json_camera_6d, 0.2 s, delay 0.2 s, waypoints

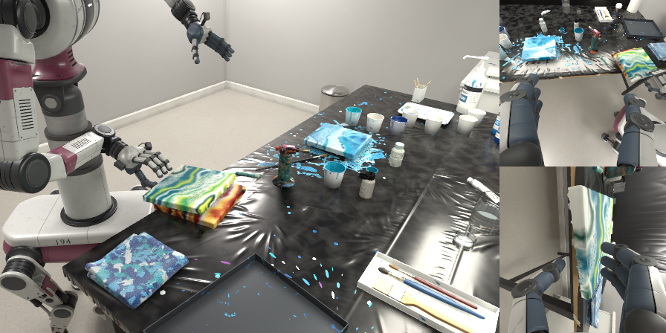R -277 37 1101, 83 54 -14, 36 -71 -61, 54, tips 0 -37 145, 23 35 146, 0 35 146, -23 36 146. L -137 -412 1332, 52 84 -18, -74 33 -58, 126, tips 0 76 145, 23 -74 147, 0 -74 147, -23 -74 147. Camera 1396, 3 -86 -51
{"right": {"position": [-0.277, 0.037, 1.101], "rotation": [0.425, -0.455, 0.783, 0.361, -0.707, -0.607], "gripper": 0.054, "thumb": [0.000, -0.037, 0.145], "index": [0.023, 0.035, 0.146], "middle": [0.000, 0.035, 0.146], "ring": [-0.023, 0.036, 0.146]}, "left": {"position": [-0.137, -0.412, 1.332], "rotation": [0.428, -0.433, -0.793, -0.742, 0.332, -0.582], "gripper": 0.126, "thumb": [0.000, 0.076, 0.145], "index": [0.023, -0.074, 0.147], "middle": [0.000, -0.074, 0.147], "ring": [-0.023, -0.074, 0.147]}}

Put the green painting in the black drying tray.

{"right": {"position": [-0.275, 0.039, 1.099], "rotation": [0.425, -0.457, 0.781, 0.364, -0.704, -0.610], "gripper": 0.049, "thumb": [0.000, -0.032, 0.145], "index": [0.023, 0.030, 0.146], "middle": [0.000, 0.030, 0.146], "ring": [-0.023, 0.031, 0.146]}, "left": {"position": [-0.137, -0.412, 1.332], "rotation": [0.432, -0.431, -0.793, -0.742, 0.330, -0.584], "gripper": 0.126, "thumb": [0.000, 0.076, 0.145], "index": [0.023, -0.074, 0.147], "middle": [0.000, -0.074, 0.147], "ring": [-0.023, -0.074, 0.147]}}
